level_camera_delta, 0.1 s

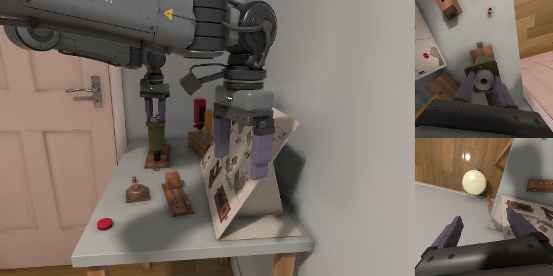R 57 175 423, 0 100 0, -51 0 86, 94. L -185 230 952, 0 100 0, -94 0 35, 40. Base. Camera 414, 1 31 95, 100 -2 0

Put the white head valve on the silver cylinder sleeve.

L500500500500500500512 B500500500
